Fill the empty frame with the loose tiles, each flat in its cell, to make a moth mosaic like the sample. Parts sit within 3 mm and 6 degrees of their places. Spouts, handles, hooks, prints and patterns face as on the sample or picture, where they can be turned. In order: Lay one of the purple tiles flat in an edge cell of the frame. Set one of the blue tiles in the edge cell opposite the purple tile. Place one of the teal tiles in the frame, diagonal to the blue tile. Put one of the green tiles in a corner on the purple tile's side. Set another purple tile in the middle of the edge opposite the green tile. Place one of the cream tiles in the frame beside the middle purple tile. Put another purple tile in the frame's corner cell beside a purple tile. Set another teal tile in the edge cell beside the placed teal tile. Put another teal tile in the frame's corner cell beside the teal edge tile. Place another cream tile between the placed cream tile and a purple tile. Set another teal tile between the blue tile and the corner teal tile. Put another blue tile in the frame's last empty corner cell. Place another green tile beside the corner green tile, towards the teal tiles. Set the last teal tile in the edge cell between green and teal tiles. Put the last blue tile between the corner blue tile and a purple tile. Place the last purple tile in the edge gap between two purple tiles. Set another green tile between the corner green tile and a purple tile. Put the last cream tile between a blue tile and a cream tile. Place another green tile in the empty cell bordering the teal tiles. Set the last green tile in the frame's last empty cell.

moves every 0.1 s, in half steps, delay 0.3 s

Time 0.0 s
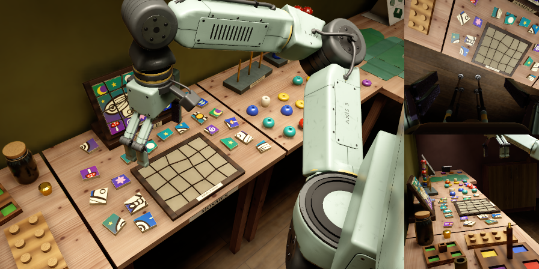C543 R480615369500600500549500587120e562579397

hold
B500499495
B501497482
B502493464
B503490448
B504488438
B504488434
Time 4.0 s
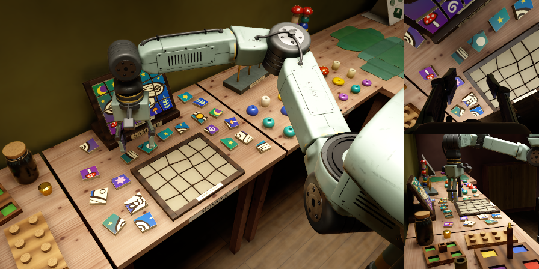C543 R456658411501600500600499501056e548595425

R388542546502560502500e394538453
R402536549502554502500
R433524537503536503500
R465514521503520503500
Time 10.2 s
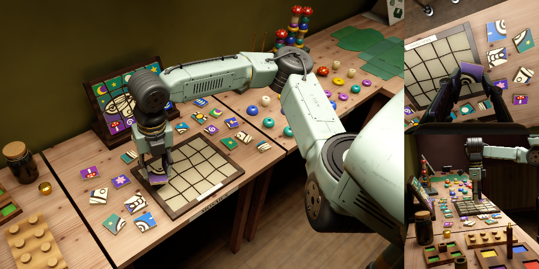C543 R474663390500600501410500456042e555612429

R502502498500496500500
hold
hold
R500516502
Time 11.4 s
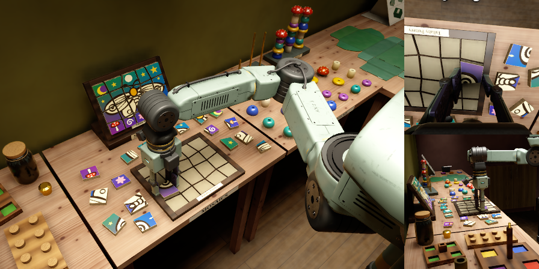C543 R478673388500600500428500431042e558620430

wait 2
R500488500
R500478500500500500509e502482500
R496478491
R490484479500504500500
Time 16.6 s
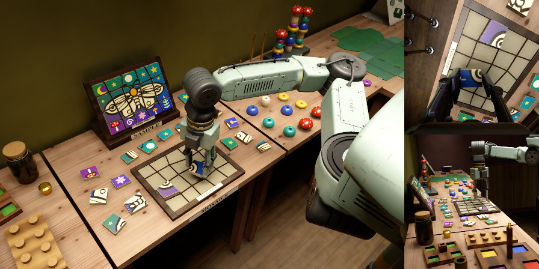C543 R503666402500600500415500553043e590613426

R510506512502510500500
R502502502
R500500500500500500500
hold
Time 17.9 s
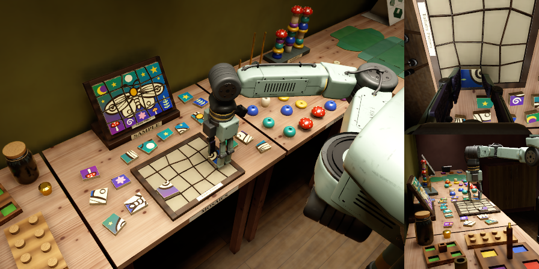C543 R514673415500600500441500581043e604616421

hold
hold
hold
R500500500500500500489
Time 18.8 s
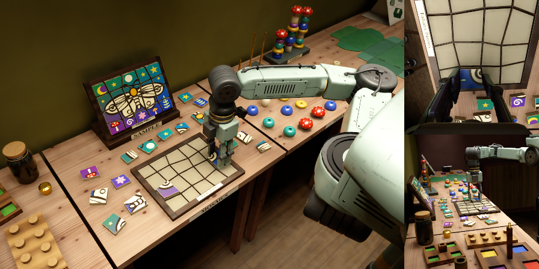C543 R514674415500600501441500581043e604617421

R498500498500500500504
hold
R500500500500500500510
R500500500500500500506
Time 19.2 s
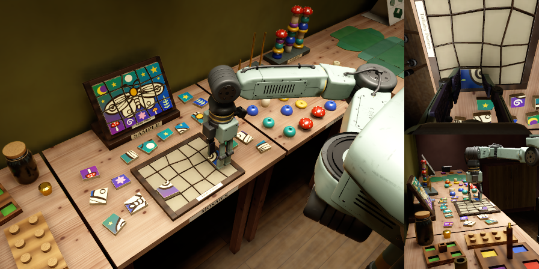C543 R514674415500600500441500581043e604617421

hold
hold
hold
hold
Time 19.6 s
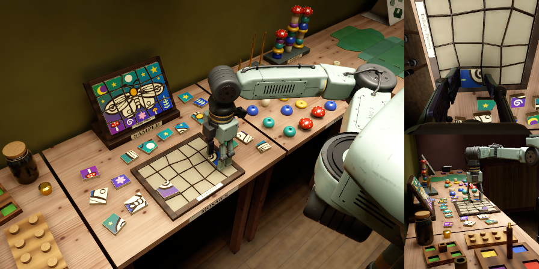C543 R514674415500600500441500581050e604617421

R500490500
R502480500
R507476504
R520482510
R550486523498504500500e549490472
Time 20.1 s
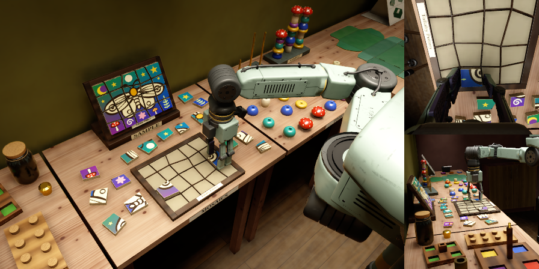C543 R514673415500600501441500581049e604617421

R578490535498506500500
R599496546500508500500
R608502550500508500500
R605506547500508500500e578512431
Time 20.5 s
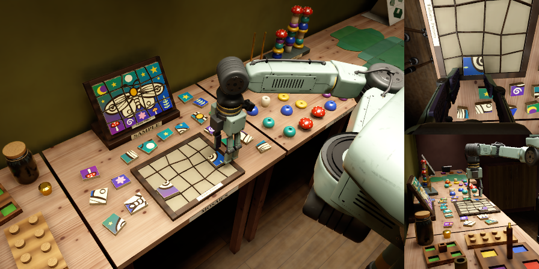C543 R521669418500600500442500582049e609615418

R592508540500508498500e562506440
R565510530e544502456
R535508516e521506478
R513504507e510504492
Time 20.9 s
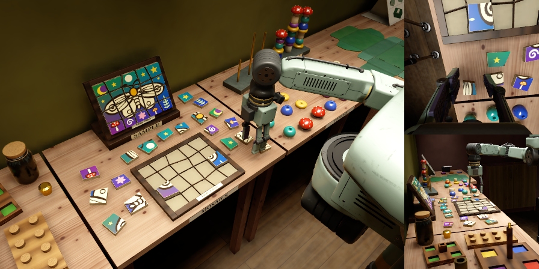C543 R542669428499600500447500585049e627618405

Re500500500
R500500500500502500500
hold
R500498502500498500496
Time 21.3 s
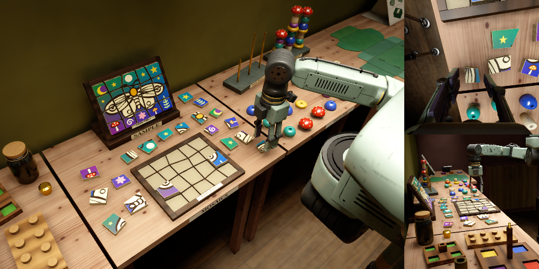C543 R549670431500600500448500585049e633619398

R502510502500492500500
R503522505500486500500
R503526503
R502522500
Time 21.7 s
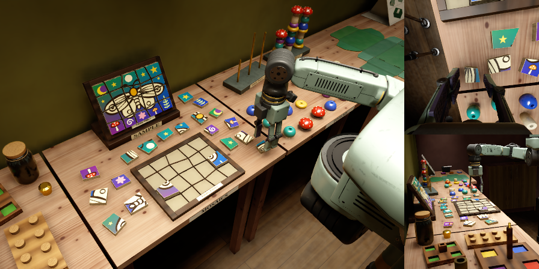C543 R549671431500600500447500585046e633619398

R500514500
R500508500
hold
hold
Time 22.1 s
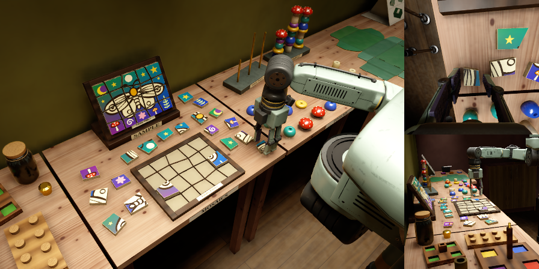C543 R550676431500600500443500582045e633622398

hold
R500500500500500500483
hold
hold
hold
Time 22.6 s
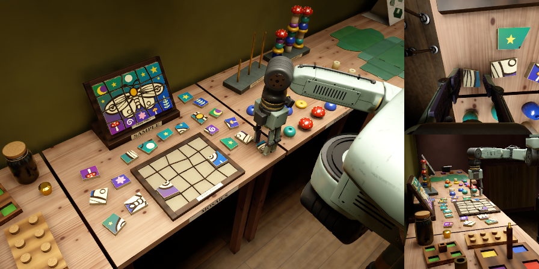C543 R550676431500600500443500582045e633622398

hold
hold
R500500502500500500493
R500500502500500500504
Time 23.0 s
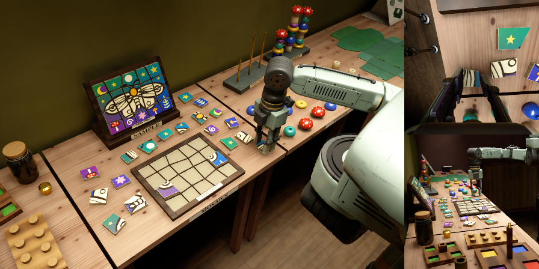C543 R550676431500600500443500582034e633622398

hold
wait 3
R500488500
R498476498
R491466496
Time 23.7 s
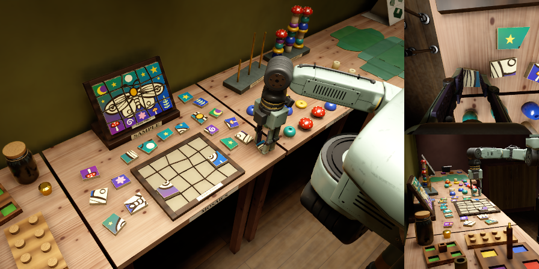C543 R549676432500600500443500582033e633622398

R477462493e484472517
R446464484
R415472476
R393484467
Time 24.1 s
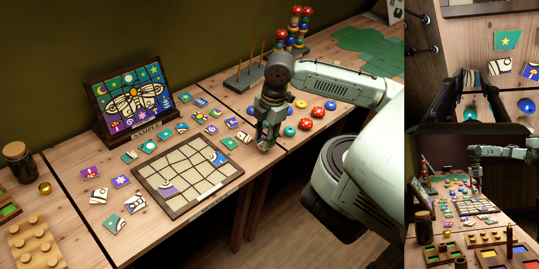C543 R548671431500600500443500582033e633620399

R383492465e404478574
R379500464e395478570
R377506462
R387512464
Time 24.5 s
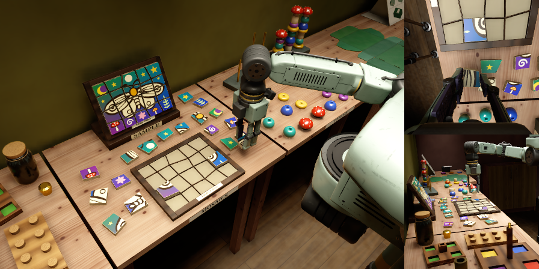C543 R531666426501600500443501582033e621616409

R400514468
R429514479
R461510490
R486506497
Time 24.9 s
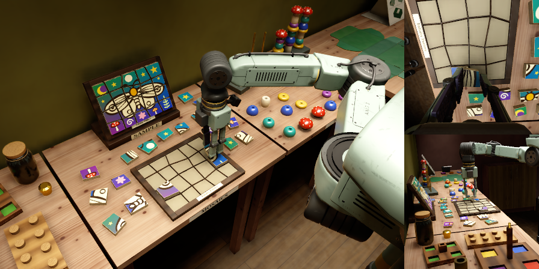C543 R507668418501600500443501582033e599613423

hold
hold
hold
R502508500e504494499
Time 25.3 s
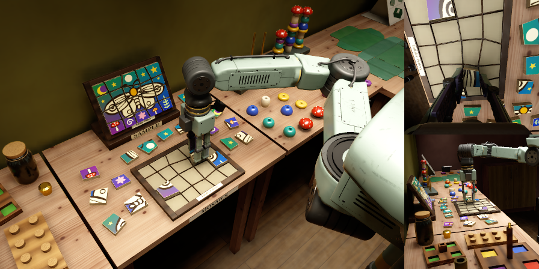C543 R499670416500600500443500582033e588614426

R502516500e504498499
R502518500e500508500
R500514500e502508500
R500510500e502504500
R500508500500500500510
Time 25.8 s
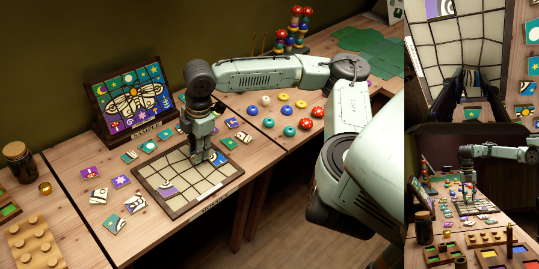C543 R499672416500600500443500582033e589613426

R500504500500500500506
hold
hold
hold
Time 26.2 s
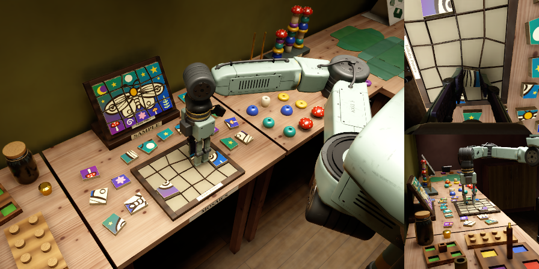C543 R499674416500600500443500582038e589615426

hold
R500490500
R502480502500500500507
R504478511
R507482524500496500500
R517488557500490500500
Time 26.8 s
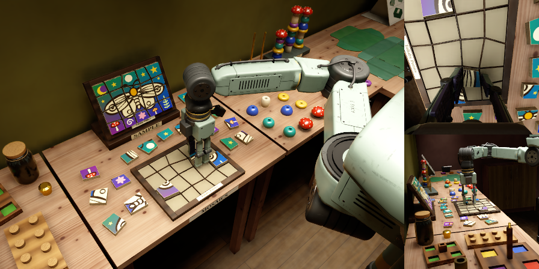C543 R499673416500600500443500582039e589615426

R526490589500486500500
R534494618500482500500e531502490
R538498629500480500500e522502492
R539502633502478500500e511504496
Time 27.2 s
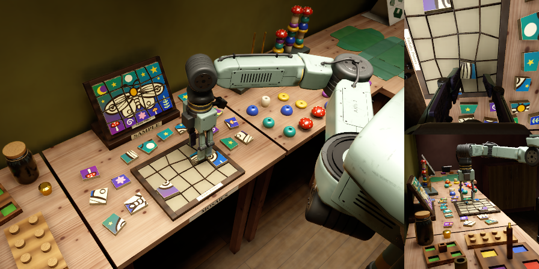C543 R501669421500600500440500580046e591614426

R538504629502480500500e504506499
R535508622502480498500e493504503
R530510607502482498500e489504504
R521510576502488500500
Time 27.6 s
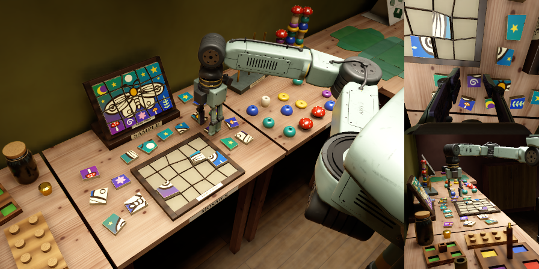C543 R508668447500600499430500571046e596615424

R512506541502494500500
R504502517
hold
hold
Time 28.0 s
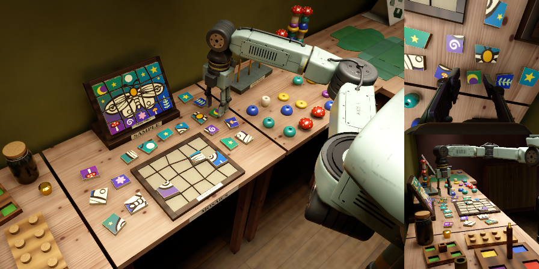C543 R515670468500600499422501562046e594616425

hold
hold
hold
R498500500
hold
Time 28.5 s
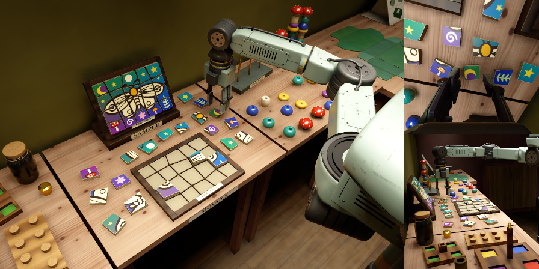C543 R515670470500600500421500562046e593616425

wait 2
R498516498500498500500
R497532497500496500500
R498534498
R498520500
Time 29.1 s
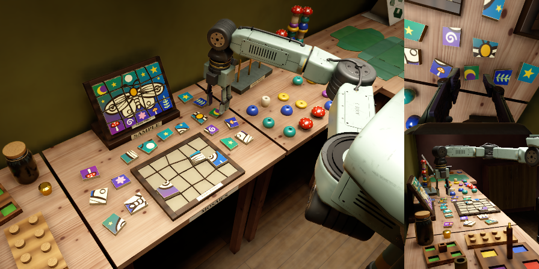C543 R515671470500600500421500562046e593616425

R500508500
hold
hold
R500500500500500500482
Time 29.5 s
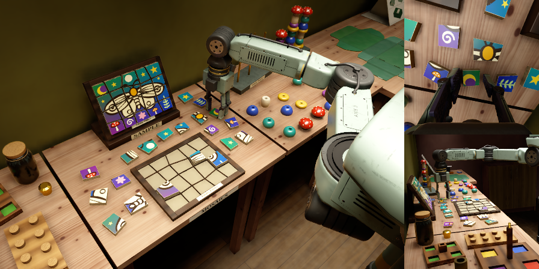C543 R515676470500600500420500560046e593619425

hold
hold
hold
hold
hold
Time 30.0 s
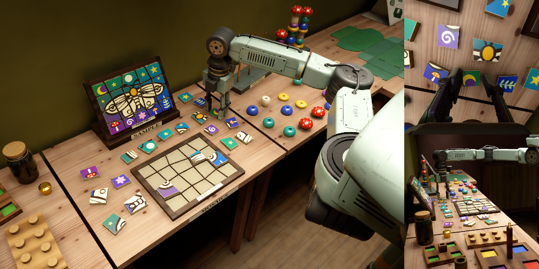C543 R515676470500600500420500560042e593620425

R500498500500500500493
R500498500500500500504
hold
hold
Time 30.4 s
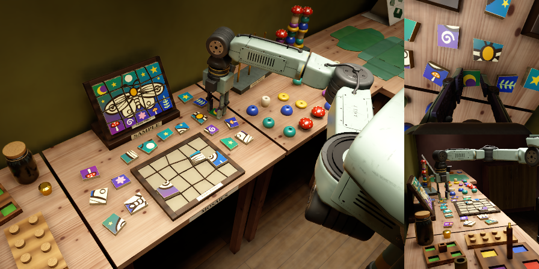C543 R515676470500600500420500560034e593620425

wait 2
R500490500
R500478498
R495464493e498476500
R486460481500502500500e494470501
R463462453500506500500
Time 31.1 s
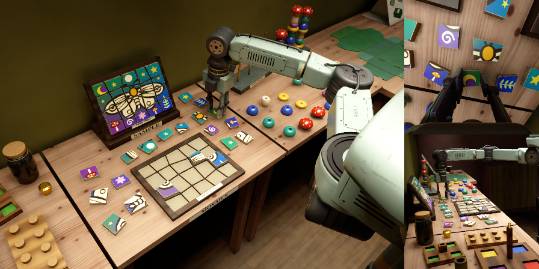C543 R515676470500600500420500560033e593619425

R442472426500508500500
R427484403500508500500e467490509
R422492395498510500500e461488510
R419494393498512500500e450490512
